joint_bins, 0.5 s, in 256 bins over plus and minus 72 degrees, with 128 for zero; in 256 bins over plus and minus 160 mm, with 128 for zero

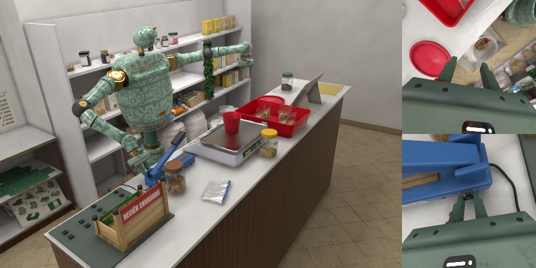R joints 60 76 -97 102 44 -33 69, 446 -436 32, 58 2 -82, 0 -100 -2, 21. L joints 92 77 -80 58 127 -123 -38, 382 666 273, 1 0 -100, -87 -49 -1, 52. Torso joints 529. Base. Camera 1551 -1335 942, -57 69 -44, 79 61 -5

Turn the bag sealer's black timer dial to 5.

152 129 97 115 210 165 47 31 128 128 128 128 128 128 128 121 128 128 128 128
